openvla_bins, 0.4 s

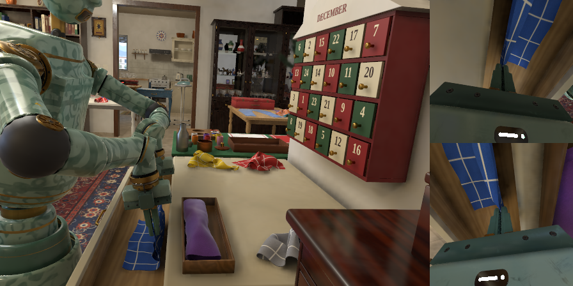R -153 219 776, 12 97 22, 99 -14 9, 3. L -175 171 996, 12 97 22, -99 14 -8, 3. Base. Camera 1118, 6 -98 -21

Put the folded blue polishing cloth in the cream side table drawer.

129 132 129 129 129 123 14 131 132 129 129 129 123 12 128 128 128
